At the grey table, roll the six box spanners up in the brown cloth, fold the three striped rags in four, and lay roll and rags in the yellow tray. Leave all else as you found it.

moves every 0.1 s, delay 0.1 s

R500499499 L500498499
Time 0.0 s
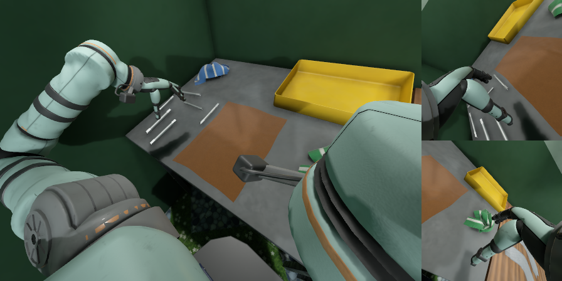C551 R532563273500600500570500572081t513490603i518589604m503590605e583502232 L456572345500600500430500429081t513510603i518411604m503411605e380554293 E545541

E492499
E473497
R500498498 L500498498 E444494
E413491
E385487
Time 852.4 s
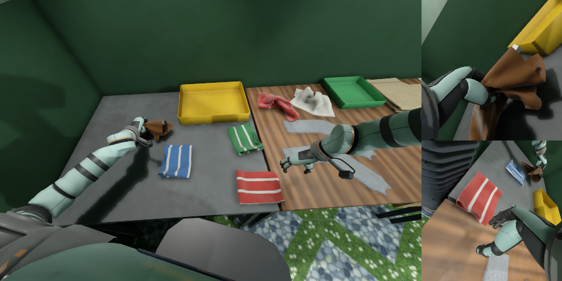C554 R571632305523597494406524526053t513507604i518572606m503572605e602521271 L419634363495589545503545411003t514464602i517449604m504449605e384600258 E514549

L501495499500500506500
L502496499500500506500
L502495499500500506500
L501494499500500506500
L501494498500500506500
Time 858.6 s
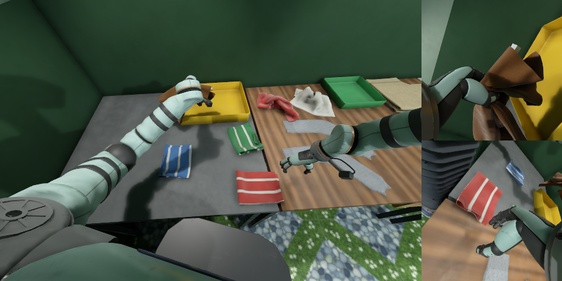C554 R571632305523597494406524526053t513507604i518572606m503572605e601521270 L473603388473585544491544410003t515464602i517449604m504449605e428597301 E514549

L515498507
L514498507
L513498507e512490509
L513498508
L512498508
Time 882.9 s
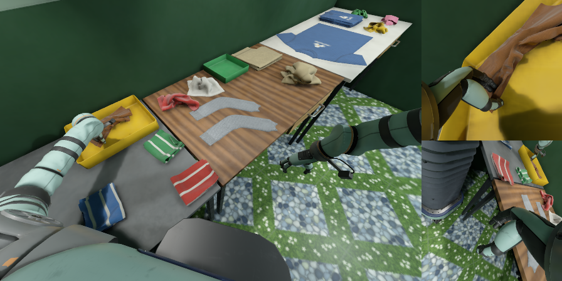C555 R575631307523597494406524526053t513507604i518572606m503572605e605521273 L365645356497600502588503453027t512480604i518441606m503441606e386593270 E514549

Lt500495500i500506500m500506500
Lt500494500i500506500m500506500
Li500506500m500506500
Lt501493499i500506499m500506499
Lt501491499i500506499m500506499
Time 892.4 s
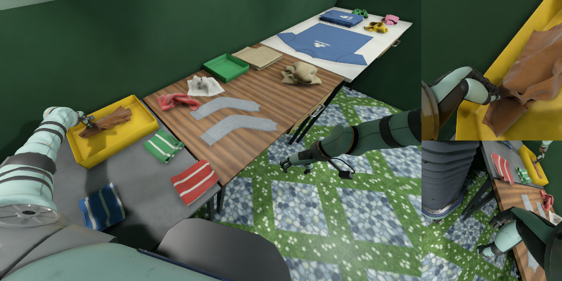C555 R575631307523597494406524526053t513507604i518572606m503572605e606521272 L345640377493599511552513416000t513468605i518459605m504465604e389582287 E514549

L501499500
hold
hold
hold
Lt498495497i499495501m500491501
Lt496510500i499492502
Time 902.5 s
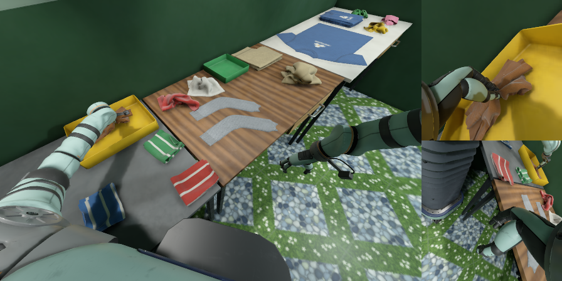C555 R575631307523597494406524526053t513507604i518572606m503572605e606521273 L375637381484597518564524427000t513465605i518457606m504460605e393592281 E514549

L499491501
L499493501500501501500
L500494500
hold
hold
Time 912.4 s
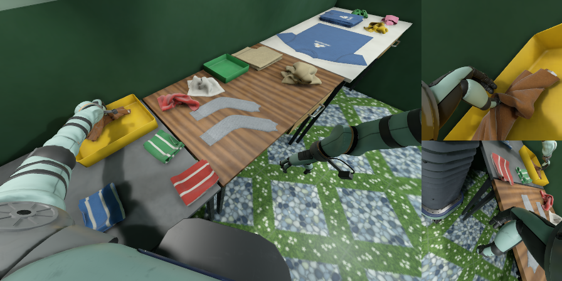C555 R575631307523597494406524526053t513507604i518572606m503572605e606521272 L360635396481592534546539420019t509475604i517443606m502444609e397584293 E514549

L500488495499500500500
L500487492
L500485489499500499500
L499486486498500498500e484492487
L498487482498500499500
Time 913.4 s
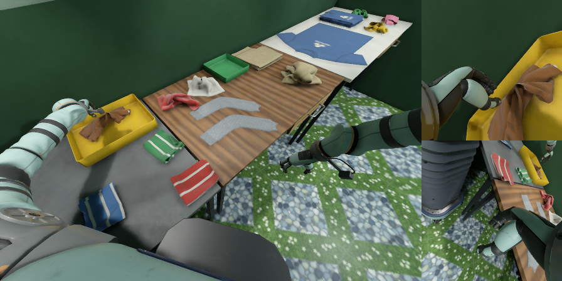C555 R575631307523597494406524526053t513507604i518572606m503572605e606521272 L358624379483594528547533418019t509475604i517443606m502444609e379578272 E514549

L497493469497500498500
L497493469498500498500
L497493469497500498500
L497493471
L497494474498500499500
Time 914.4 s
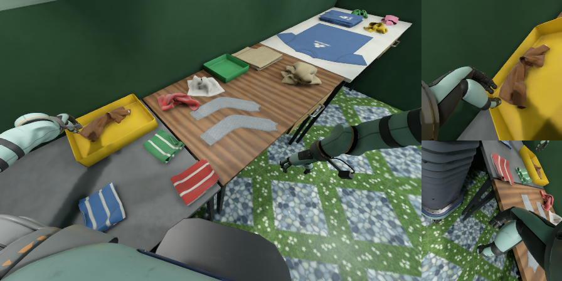C555 R575631307523597494406524526053t513507604i518572606m503572605e606521273 L356620354487597521548525416019t509475604i517443606m502444609e369565252 E514549

hold
hold
L501500500500498500500t503503501m501499497
L502503502500495499500
L503507506500491499500t503502500m501499497
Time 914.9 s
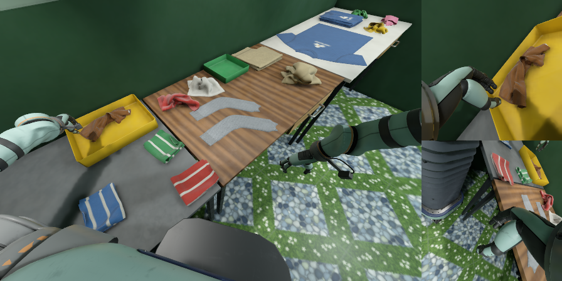C555 R575631307523597494406524526053t513507604i518572606m503572605e606521273 L356621354487597521549524417020t510476604i517443606m503444608e369566253 E514549

L503511509500487500500
L503513511499485500500
L505514512499484499500
L505515512499483499500
L504515512500483500500
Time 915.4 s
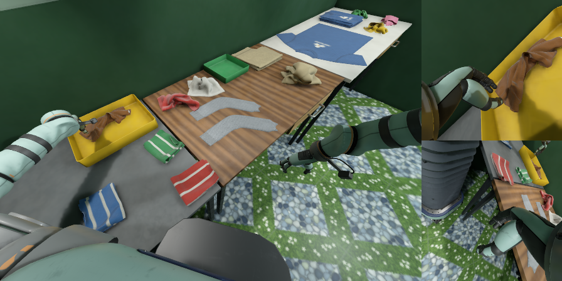C555 R575631307523597494406524526053t513507604i518572606m503572605e606521273 L357628359485598516569522431022t513478604i517443606m504443605e375578262 E514549

L504514511500484500500
L504513510499486500500
L503512507500490500500
L502510504500494500500
L501508501
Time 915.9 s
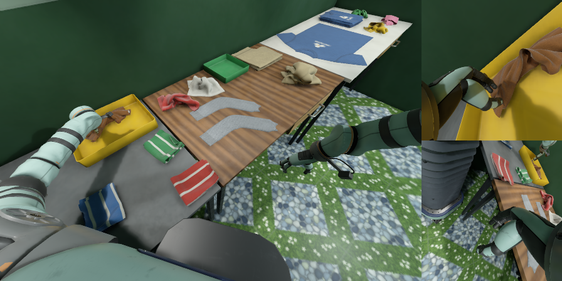C555 R575632307523597494406524526053t513507604i518572606m503572605e605521273 L358638365482598510586521453022t513478604i517443606m504443605e387589276 E514549

L500506500
L500506499
L500507499
L500506500
L500505500
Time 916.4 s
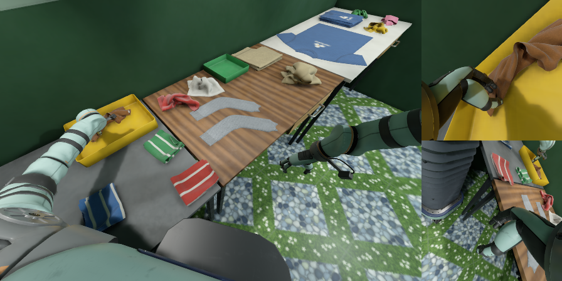C555 R575631307523597494406524526053t513507604i518572606m503572605e606521273 L358642366482598510586521454022t513478604i517443606m504443605e388591277 E514549

L500503500
L500500499
hold
hold
L501498499t500495500i500507500m500505500
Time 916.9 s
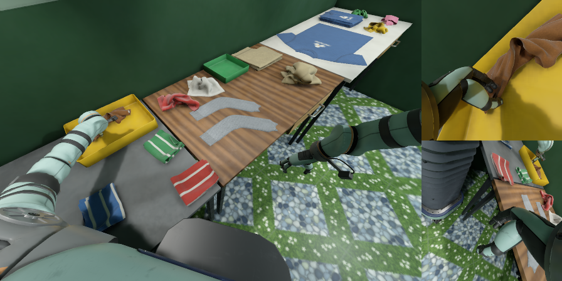C555 R575631307523597494406524526053t513507604i518572606m503572605e606521273 L358644366482598510586521454022t513478604i517443606m504443605e389591277 E514549

L501499499
Li500507499m500505500
Lt500496500i500507499m500506500
Lt500496500i500506500m500505500
Lt500496500m500506500
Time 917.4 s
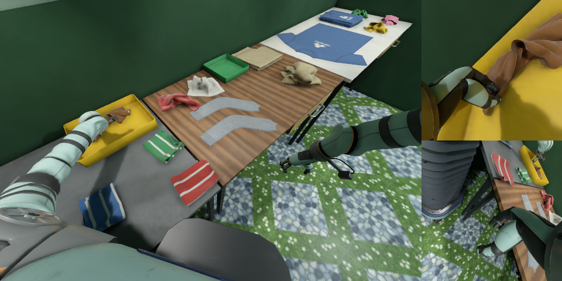C555 R575631307523597494406524526053t513507604i518572606m503572605e605521273 L358645366482598510586521454010t513473604i517451605m504449606e389591277 E514549

Lt500496500i500505500m500506500
Lt500496500i500506499m500506500
Lt500496500i500506498m500506499
Lt500495500i500505498m500506499
Lt500493500
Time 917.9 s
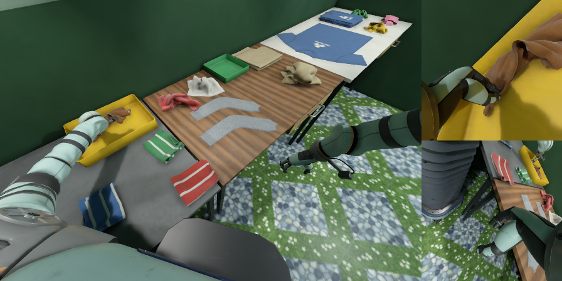C555 R575631307523597494406524526053t513507604i518572606m503572605e605521273 L358645366482598510586521454000t513469605i518458606m504457606e389591277 E514549

Lt500495499i500501500m500501499
Lt501482493i499509496m501505497
Lt503471485i498518491m501510494
Lt505466479i497522487m501513492
Lt506469481m501512493
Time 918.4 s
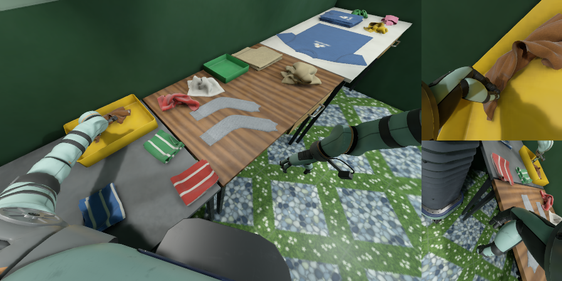C555 R575631307523597494406524526053t513507604i518572606m503572605e605521273 L358645366482598510586521454000t511463604i518460605m504461605e389591278 E514549

hold
hold
L500499499
hold
L501499499
hold
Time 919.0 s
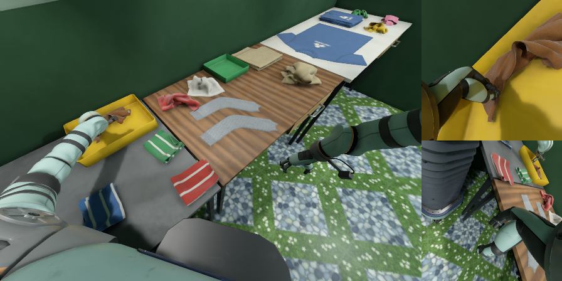C555 R575631307523597494406524526053t513507604i518572606m503572605e605521273 L358645367482598510586521454000t511460603i518462604m503462604e390591278 E514549

hold
hold
hold
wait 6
L500496498500501500500
L500493499500502500500
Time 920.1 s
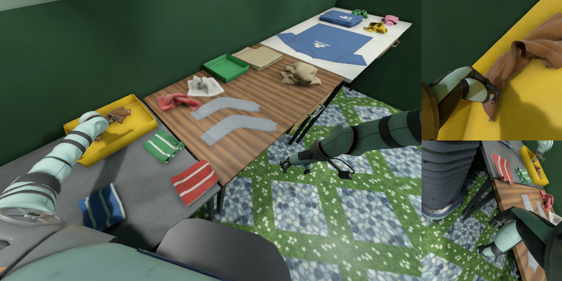C555 R575631307523597494406524526053t513507604i518572606m503572605e605521273 L358645366482598510586521454000t511459603i518462604m503463604e390591278 E514549

L500491499500502500500
L500490499500502500500t506473483e495494499
L500489499501503500500
L500489499501503500500
L499490500500503501500t503486494i499509496m501503498
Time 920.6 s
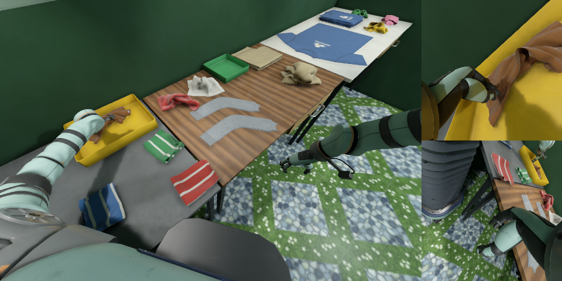C555 R575631307523597494406524526053t513507604i518572606m503572605e605521273 L357641366482598511584521450000t511459602i518462604m503463604e387589276 E514549

L499490501500504501500m501502498
L498490501500505501500t503488495i499508496m501502498
L497490502501506501500t504492497i501505498m500501499
L496490502501506501500t502496498i502502500m499500500
L495490502501506501500t501498498i502501500m499499500
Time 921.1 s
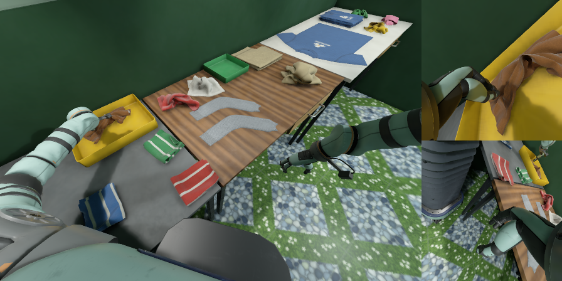C555 R575631307523597494406524526053t513507604i518572606m503572605e606521273 L356636368482597513579523442000t511460603i517461604m503461604e384586275 E514549

L496491503501506501500t500502499i502498500m499497501
L496492504501506501500t500505501i501498501m499497502
L495494504502506501500t499503500i501499500
L494496504502507501500t499502500m499498501
L494497505501507501500
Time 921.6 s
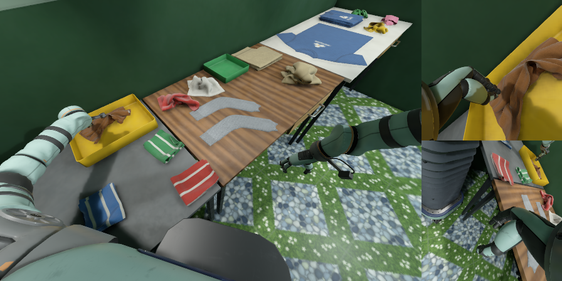C555 R575631307523597494406524526053t513507604i518572606m503572605e606521273 L353633371481597517571525434000t511462602i519460605m502459606e382583274 E514549

L494497505501506501500m500499500
L494497505502506501500i501497501
L494497505502506501500
L495497504501506501500
L497497502501504501500
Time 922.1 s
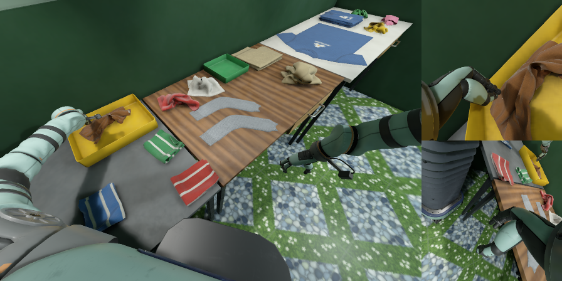C555 R575631307523597494406524526053t513507604i518572606m503572605e606521273 L349633374482596522562528426000t510462602i520461605m502458605e381580275 E514549

L498497501501502501500
hold
hold
hold
L502498496500499499500t500503500i501496501m500498500
L504498493499496498500t499510501i502490503m500492501
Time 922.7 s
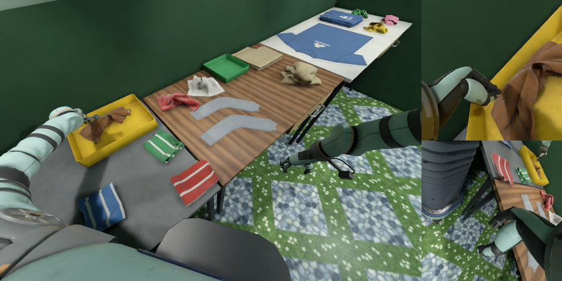C555 R575631307523597494406524526053t513507604i518572606m503572605e606521273 L348633375482596523559529425000t510462602i520460605m502458605e381580276 E514549

L507498489497493497500t499519502i501481503m499486502
L510499485496491496500t500519501i501480501m500487500
L511499483495489495500t501512500i499485500m501488499
L512500481494487494500t502505500i499492498
L512501482494487494500i498497499m501496500e500501499
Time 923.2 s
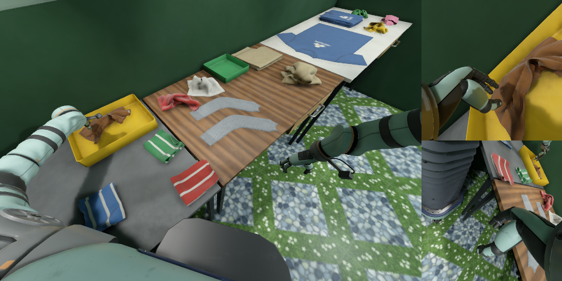C555 R575631307523597494406524526053t513507604i518572606m503572605e606521273 L352633369486598515571521433025t510481603i521442607m502444606e380581273 E514549

L511502484495488494500t501500501
L509504486496490495500t501500501i499501499
L507507489497492496500
L506510491497494497500t501499500i499501499m501501499
L505510494498496498500t501499500
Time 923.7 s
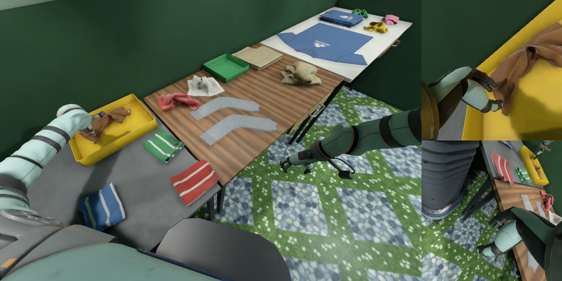C555 R575631307523597494406524526053t513507604i518572606m503572605e606521273 L358636360494600504585508448030t512482604i519440606m503439606e381582272 E514549

L504509495499497498500
L503509496499497498500
L502508498
L501506499
L501505499
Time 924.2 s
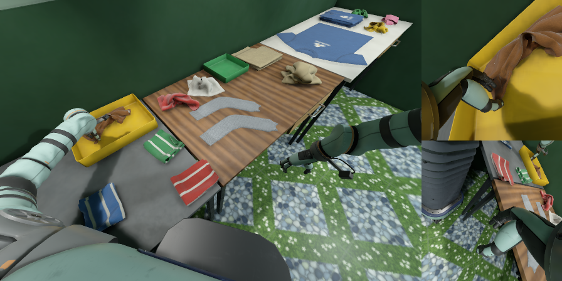C555 R575631307523597494406524526053t513507604i518572606m503572605e606521273 L359643358497600501588503453028t512481604i518440605m504441605e383585273 E514549

L501504499
L500502499
L500501498
hold
hold
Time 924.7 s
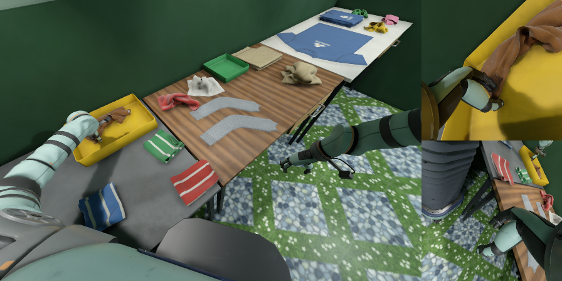C555 R575631307523597494406524526053t513507604i518572606m503572605e606521273 L359645358497600501588503453028t513481604i518440605m504441605e384587273 E514549

hold
Lt500497500i500505500m500504500
hold
Li500505500m500504500
Lt500496500i500505500m500504500
Li500505500m500504500
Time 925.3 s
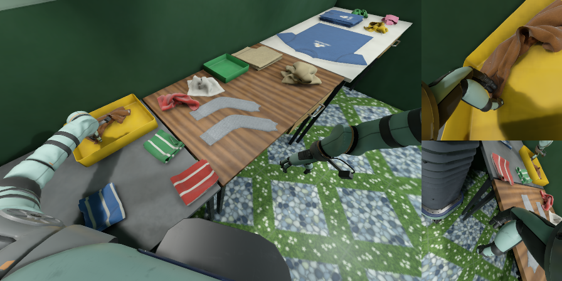C555 R575631307523597494406524526053t513507604i518572606m503572605e605521273 L359645358497600501588503453022t513479604i518445605m504444605e384587273 E514549

Li500505500m500504500
Lt500496500i500505500m500504500
Li500505500m500504500
Lt500496500i500506500m500504500
Lt500496500i500506500m500504500
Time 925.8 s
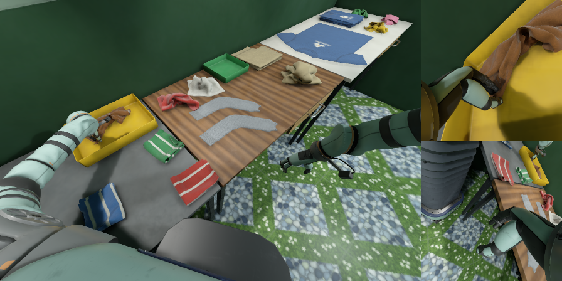C555 R575631307523597494406524526053t513507604i518572606m503572605e605521273 L359645358497600501588503453012t513476604i518452606m504450605e383587273 E514549

Lt500495500i500506499m500504500
Lt500495500i500507498m500505500
Lt500495500m500505500
Lt500494500m500505500
Lt500493500m500505500
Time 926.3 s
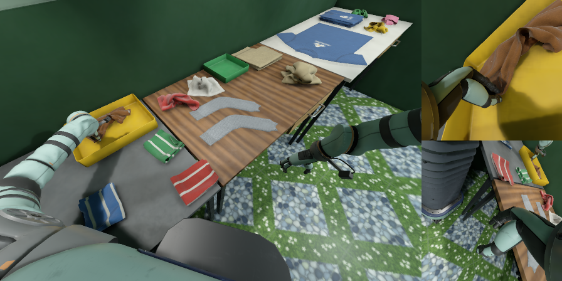C555 R575631307523597494406524526053t513507604i518572606m503572605e605521273 L359645358497600502588503453001t513472605i518459605m504457605e383587273 E514549

Lt500492499m500505500
Lt500490497i499503499m500503498
Lt502476490i498513494m500508495
Lt504465482i497521489m501512492
Lt505462479i497524487m502513492
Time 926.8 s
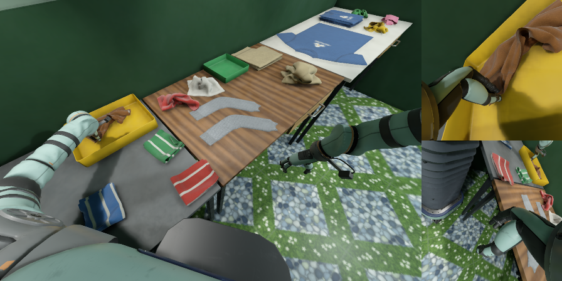C555 R575631307523597494406524526053t513507604i518572606m503572605e605521273 L359645359497600502588503453000t513470605i517458605m502459606e383587273 E514549

L500500499
hold
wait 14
L500499499
L500498499
L499495499500501501500
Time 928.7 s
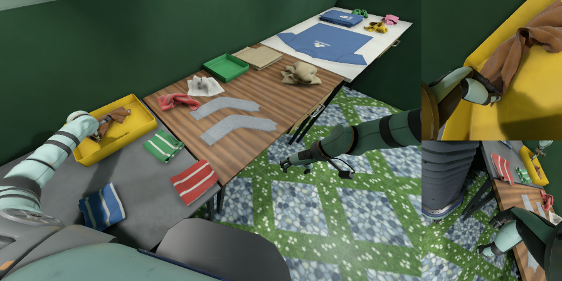C555 R575631307523597494406524526053t513507604i518572606m503572605e605521273 L359645359497600502588503453000t513469605i518459605m503461605e384587273 E514549

L499493500501502501500
L499491500501503501500
L500489500
L499489500500502500500
L498490501501503501500
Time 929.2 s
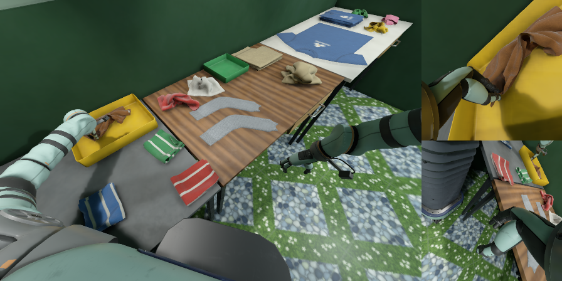C555 R575631307523597494406524526053t513507604i518572606m503572605e606521273 L359641359496600502586505450000t513469605i518459605m503461605e382585272 E514549

L497490502501504501500
L497491503501505501500
L497491503501505501500
L496491503501504501500
L496491503501504501500
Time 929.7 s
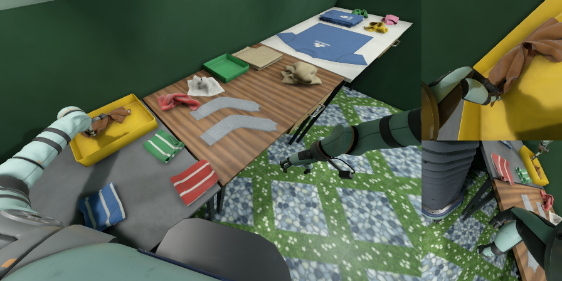C555 R575631307523597494406524526053t513507604i518572606m503572605e606521273 L357637361494600504582507443000t513469605i518459605m503461605e380582272 E514549

L497492502501504501500
L498494501500503501500
L499496501
L499497500501501500500
hold
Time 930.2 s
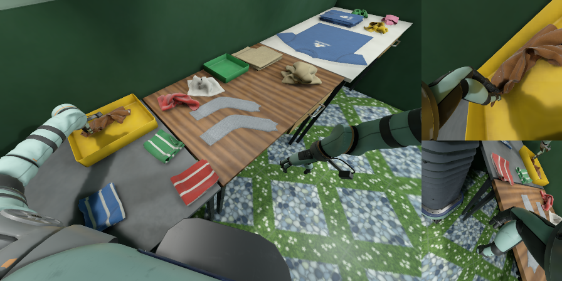C555 R575631307523597494406524526053t513507604i518572606m503572605e606521273 L355635363493600505579508439000t513469605i518459605m503461605e380581272 E514549

hold
hold
L500497499
L499497500500501501500
L497496501501503501500
L495495501501503501500
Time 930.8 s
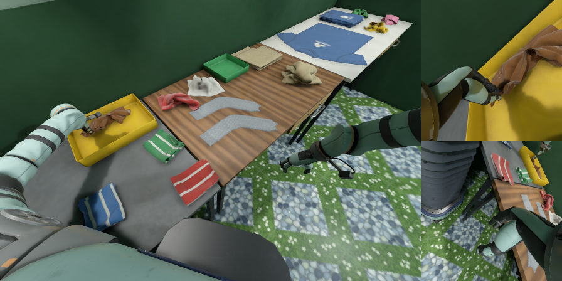C555 R575631307523597494406524526053t513507604i518572606m503572605e606521273 L354635363493600506578509438000t513469605i518459605m503461605e380580272 E514549

L493494502502504502500
L493494502502505502500
L493495502502504502500
L493495502502504502500
L493494503502505502500
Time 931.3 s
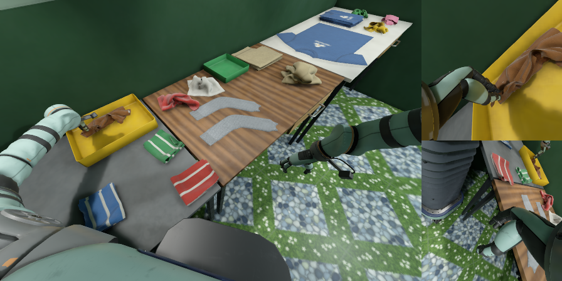C555 R575631307523597494406524526053t513507604i518572606m503572605e606521273 L350633365490599509573513433000t513469605i518459605m503461605e379579271 E514549

L493494503502505502500
L493496503502504502500
L493497503503504502500
L493498503503505502500
L493499503503505503500
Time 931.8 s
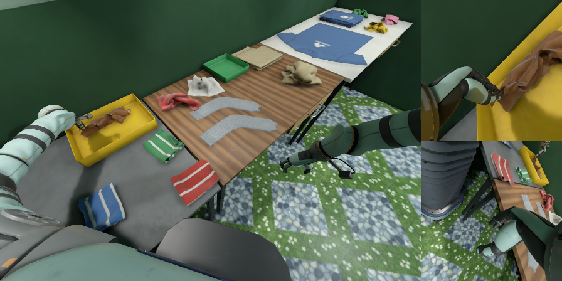C555 R575631307523597494406524526053t513507604i518572606m503572605e606521273 L346632367488598514566519427000t513469605i518459605m503461605e378577272 E514549

L493500504503504503500m502511494
L493501503503504502500
L493500503503505502500
L494500504503505502500
L494500504503504502500
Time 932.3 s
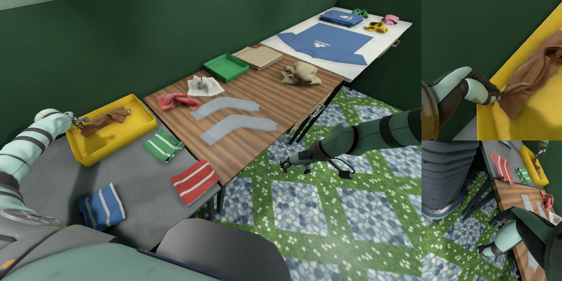C555 R575631307523597494406524526053t513507604i518572606m503572605e606521273 L341633370485597520558525423000t513469605i518459605m503461605e379578273 E514549

L494501503503503502500m501511493
L495502502502503502500
L496502502502502502500
L497503502502502501500
L498504502502502501500
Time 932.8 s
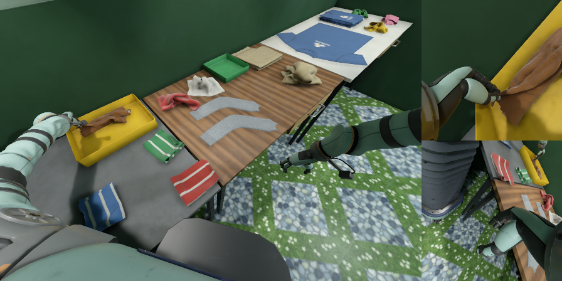C555 R575631307523597494406524526053t513507604i518572606m503572605e606521273 L338635373483595526552531421000t513469605i518459605m504461605e381579276 E514549

L498504501
L498504502501502501500
L498504502502502501500
L498503502502502501500
L498503501
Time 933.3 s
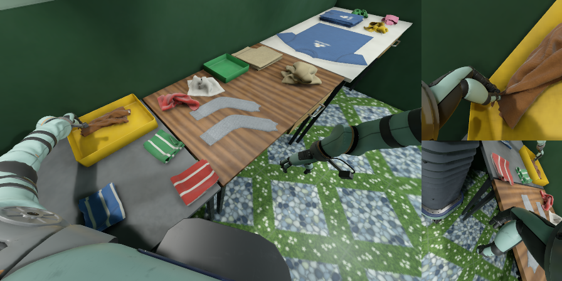C555 R575631307523597494406524526053t513507604i518572606m503572605e606521273 L336638375483594529549534420000t513469605i518459605m504461605e384580280 E514549

L498502501501501501500
L499501500501501501500
L499499499
L500498499
hold
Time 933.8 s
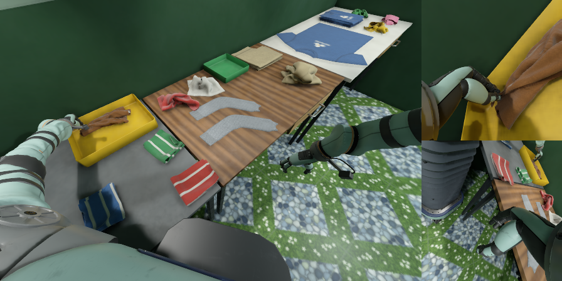C555 R575631307523597494406524526053t513507604i518572606m503572605e606521272 L335640376482593531547535419000t513469605i518459605m504461605e386580284 E514549

hold
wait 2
L502499498
L503500498
L503501498
L503501497
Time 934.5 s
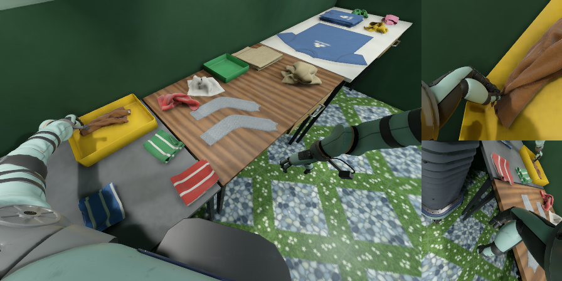C555 R575631307523597494406524526053t513507604i518572606m503572605e606521272 L335641376482594531547535419000t513469605i518459605m504461605e387580284 E514549

L503501497
L503501498
L503501498
L503500498
hold
